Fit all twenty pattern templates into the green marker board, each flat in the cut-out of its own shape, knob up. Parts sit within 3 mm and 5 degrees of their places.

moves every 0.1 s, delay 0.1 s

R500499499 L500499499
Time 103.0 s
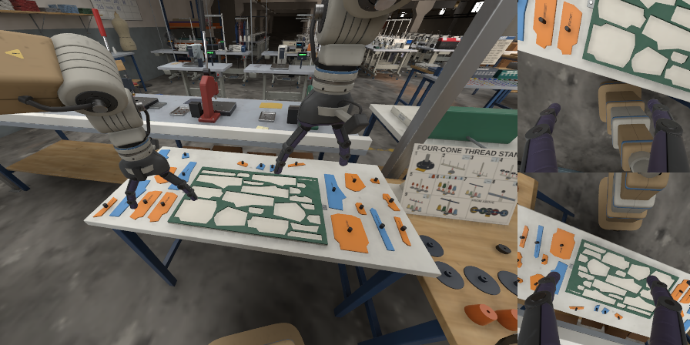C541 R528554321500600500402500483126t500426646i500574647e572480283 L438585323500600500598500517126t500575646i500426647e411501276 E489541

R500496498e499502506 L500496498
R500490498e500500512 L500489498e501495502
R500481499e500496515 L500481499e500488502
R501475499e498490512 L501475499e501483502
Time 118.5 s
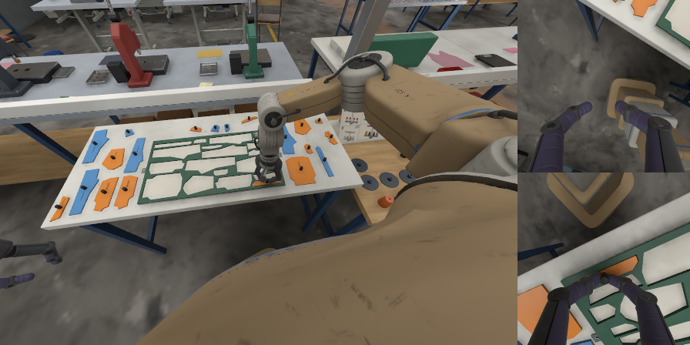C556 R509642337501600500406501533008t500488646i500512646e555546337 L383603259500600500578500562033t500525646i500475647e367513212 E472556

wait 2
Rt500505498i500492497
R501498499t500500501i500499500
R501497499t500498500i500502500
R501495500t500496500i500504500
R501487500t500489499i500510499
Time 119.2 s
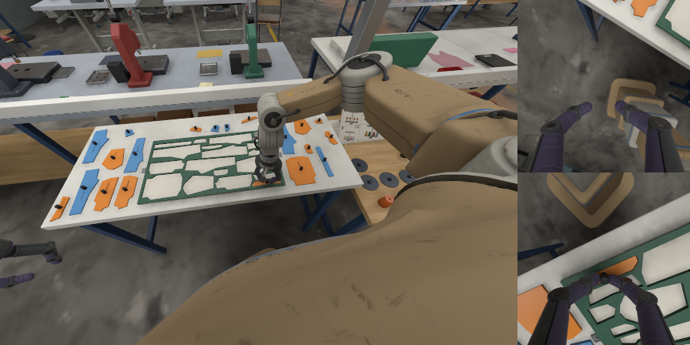C556 R509642337501600500406501533011t500486646i500514647e555546337 L383603259500600500578500562033t500525646i500475647e367513212 E472556

R501479499t500488500i500512500
R501473499i500509500e502481502
R502471499t500497500e500474502
R501475499i500501500e497477502
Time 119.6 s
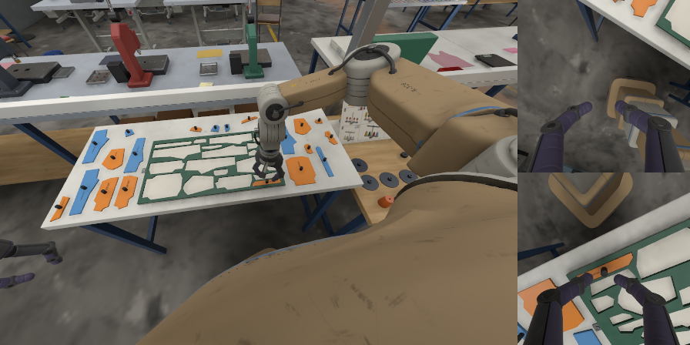C556 R509633337500600501406500533034t500474646i500525646e556539338 L382604259500600500578500562033t500525646i500475647e367513212 E472556

R501482499e497482501
R501490499
hold
hold
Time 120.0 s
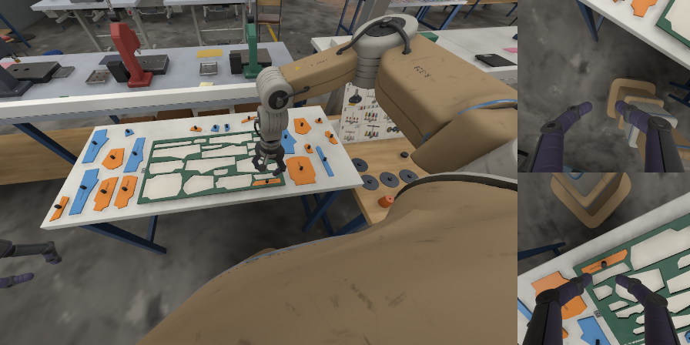C556 R509626337500600501406500533034t500475646i500525646e556533338 L383603259500600500578500562033t500525646i500475647e367513212 E472556

hold
B502500500
B506499502
R501499500 B512498504
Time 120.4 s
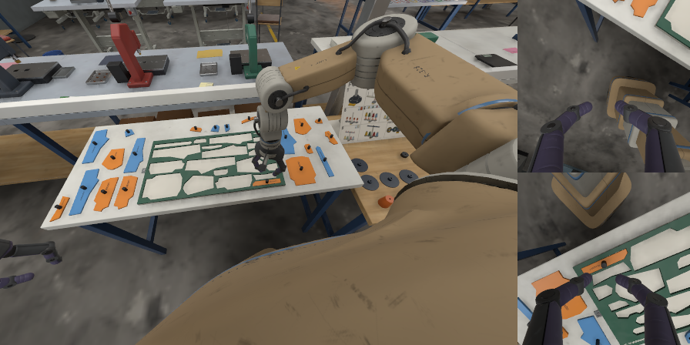C556 R508626337501600501406500533034t500475646i500525646e556533338 L382603259500600500578500562033t500525646i500475647e367513212 E472556

B519497506
B526496508
B531496509
B536495510
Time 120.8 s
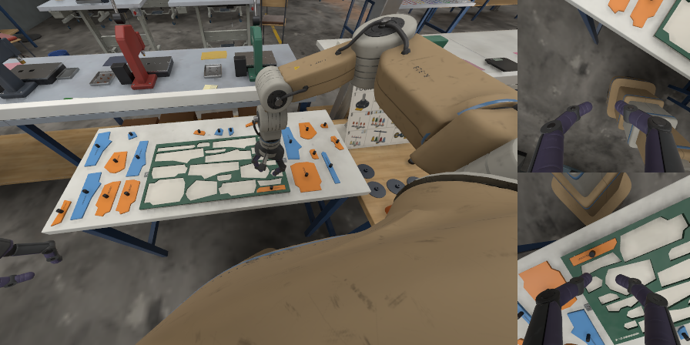C556 R508627337501600500406501533034t500475646i500525646e555533338 L382603260500600500578500562033t500525646i500475647e367513212 E472556

B540494512
B542494513
B544494513
B543494513
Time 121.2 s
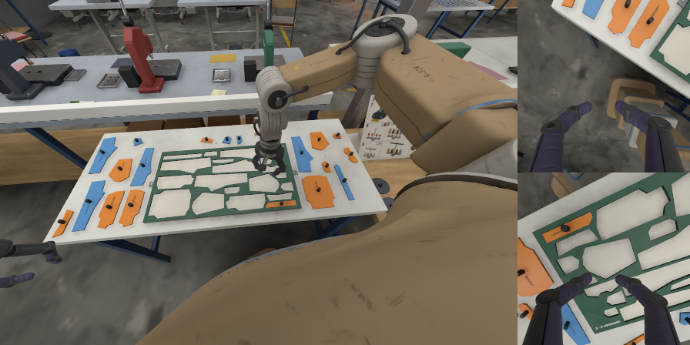C556 R509627337501600500406501533034t500475646i500525646e556533338 L382603259500600500578500562033t500525646i500475647e367513212 E472556

B543494513
B540494512
B537495511
B533496510
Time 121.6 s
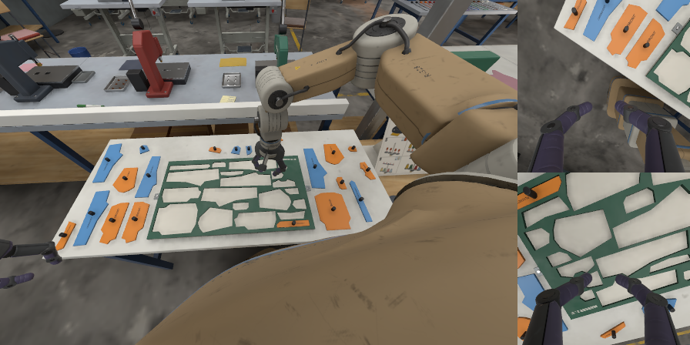C556 R509627337501600500406501533034t500475646i500525646e556533337 L383603259500600500578500562033t500525646i500475647e368513211 E472556

B528496508
B522497506
B515498504
B508498503
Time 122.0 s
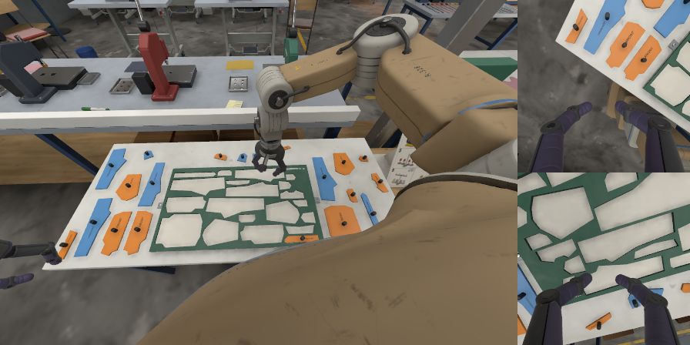C556 R509627336501600500406501533034t500475646i500525646e556533337 L383603259500600500578500562033t500525646i500475647e368513210 E472556

hold
hold
hold
hold
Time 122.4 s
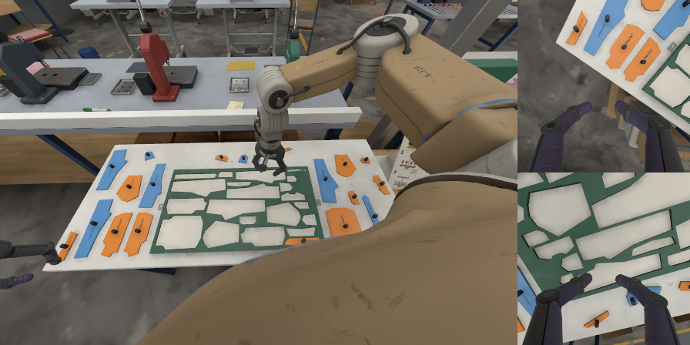C556 R509626337501600501406500533034t500475646i500525646e556533338 L383603259500600500578500562033t500525646i500475647e367513212 E472556

hold
R506500510500501500500
R511501521
R516502533500502500500
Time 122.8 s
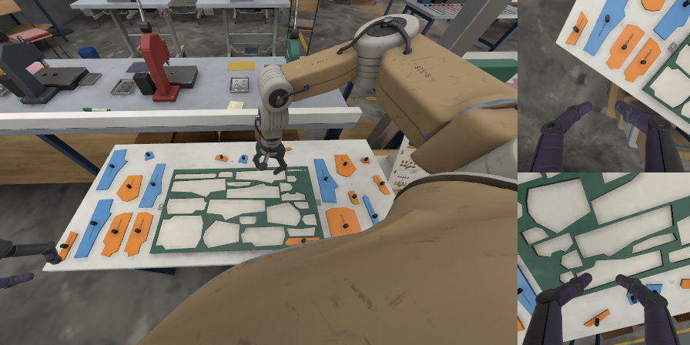C556 R511627341501600500406501534034t500475646i500525646e558533338 L383603259500600500578500562033t500525646i500475647e368513212 E472556

R519503542500503501500
R522503548500504501500
R525504553500504500500
R525504555501504500500
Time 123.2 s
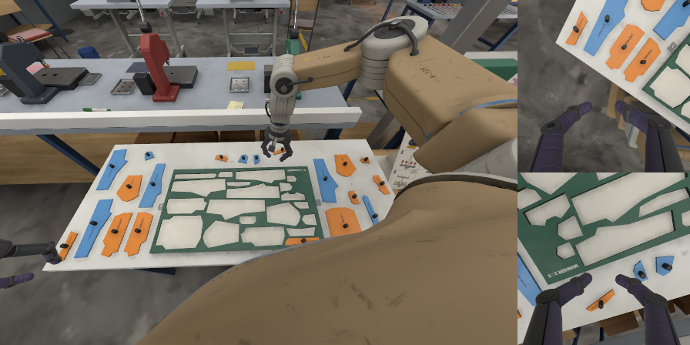C556 R519629361500600499408501539034t500475646i500525646e561534338 L382603259500600500578500562033t500525646i500475647e367513212 E472556

R523505551501503500500
R518510540501503500500
R512514527
R506515513
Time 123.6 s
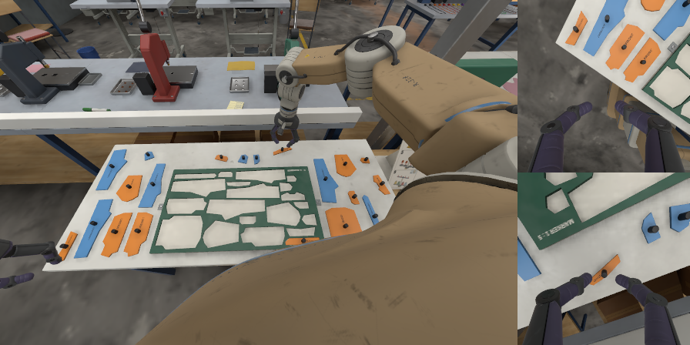C556 R527633379500600499410501543034t500475646i500525646e553539337 L383603259500600500578500562033t500525646i500475647e367513211 E472556

R503513503
R501507498
R501502498
hold
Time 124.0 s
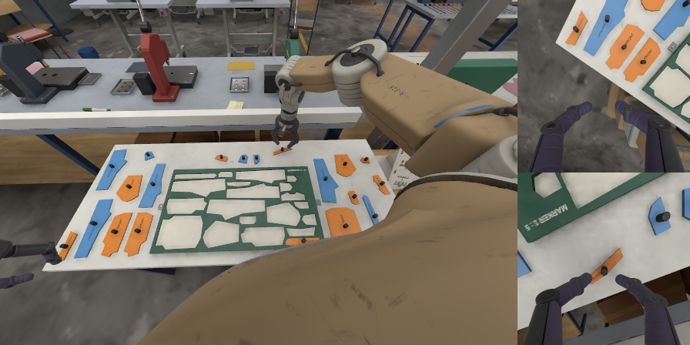C556 R527637380500600500410500543034t500475646i500525646e551542337 L383603259500600500578500562033t500525646i500475647e367513211 E472556

hold
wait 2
R501498497
hold
hold
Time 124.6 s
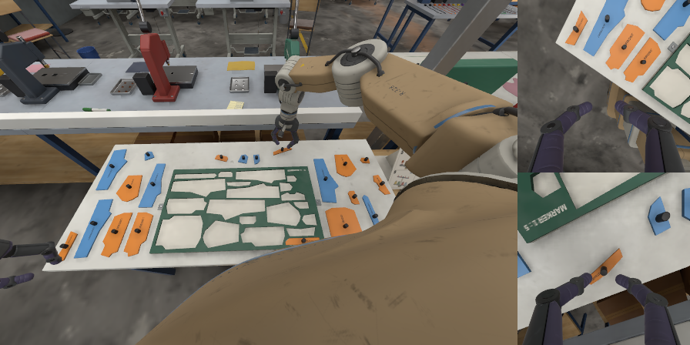C556 R527637380500600500410500543034t500475646i500525646e552542337 L383603259500600500578500562033t500525646i500475647e367513211 E472556

hold
R501506497t500505500i500496500
R501512497500500501500
R501514497t500505500i500496500
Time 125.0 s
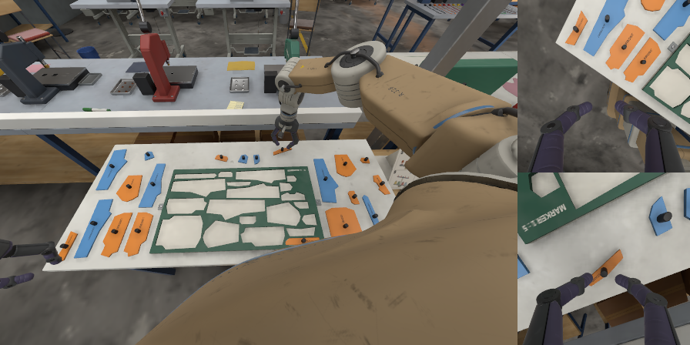C556 R527640380500600500410500543028t500478646i500523646e551544336 L383603259500600500578500562033t500525646i500475647e367513211 E472556

R501511498t500505500i500496500
R501508498t500505500i500496500
R501504498t500505500i500496500
Rt500505500i500496500
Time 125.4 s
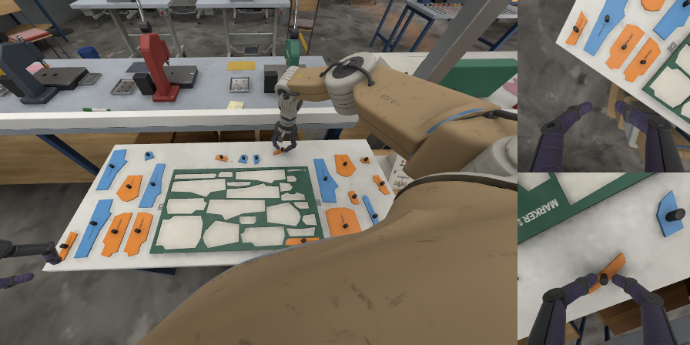C556 R527644380499600500410500543018t500484646i500519646e549547336 L383603259500600500578500562033t500525646i500475647e367513211 E472556

Rt500505500i500496500
Rt500499500
Rt500499500i500496501
Ri500496501
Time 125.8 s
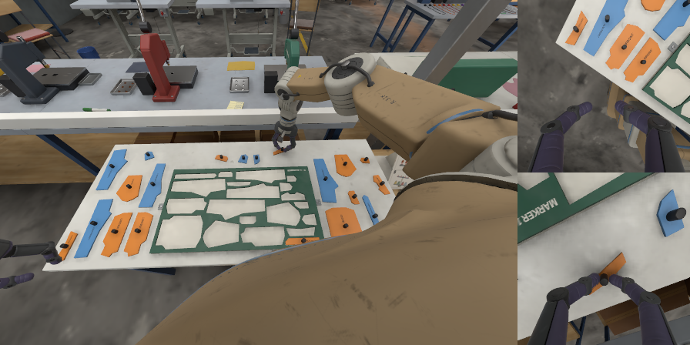C556 R527644380499600500410499543013t500485646i500514646e549548336 L383603259500600500578500562033t500525646i500475647e367513212 E472556

hold
Ri500495500
Rt500502499i500498499
R503499498t500507498i500492497
R503492498t500511495i500487494
R503482497500500499500
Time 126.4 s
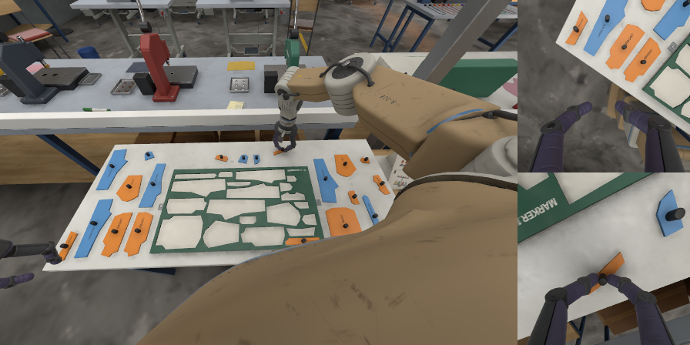C556 R527644380499600500410500543009t500486646i500511646e550547336 L383603259500600500578500562033t500525646i500475647e367513211 E472556

R501471496500498499500t500506498i500493497e507477504
R497467493500493500500t500504499i500494498
R488475485500478500500
R480486478500463500500t500505498
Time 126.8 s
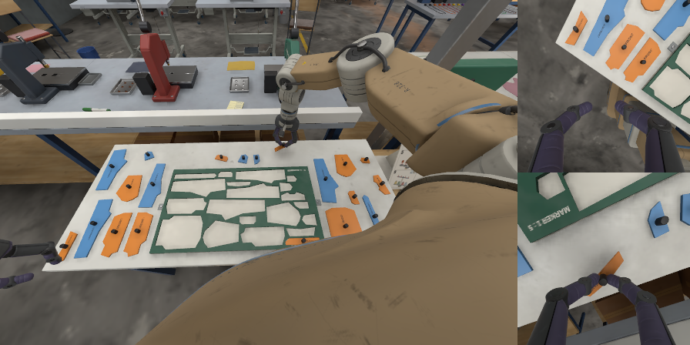C556 R526633378500600501406500535009t500486646i500511646e555537338 L383603259500600500578500562033t500525646i500475647e367513211 E472556

R476494474500456500500t500506498i500492497
R475497473500455501500t500507497i500490496
R475499473500455501500t500508497i500488495
R474499473499454501500t500509496i500487494
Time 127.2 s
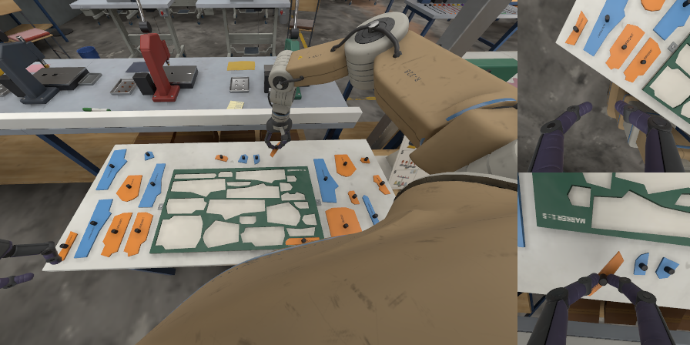C556 R516631368499600501404500473008t500486646i500511646e553532337 L383603259500600500578500562033t500525646i500475647e367513211 E472556

R474498473499454501500t500510496i500485493
R474498472499454501500
R474499473500454501500t500511496e481500496
R475499473500454501500e481502496
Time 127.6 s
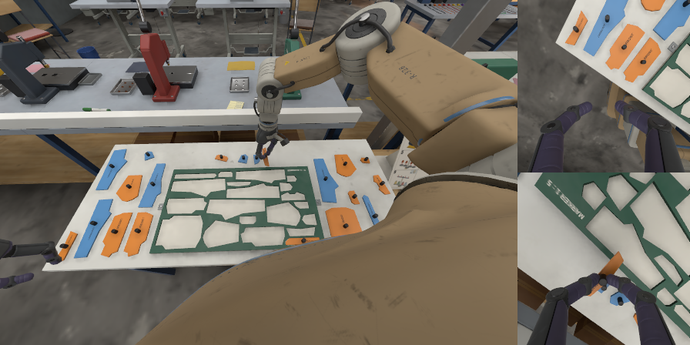C556 R505631357498600499441499419008t500486646i500511646e546530336 L383603259500600500578500562033t500525646i500475647e368513212 E472556

R475499473499454501500e477499494
R475498474499454501500e475498492
R475499474500454500500e473500491
R475499473500454501500e473500488
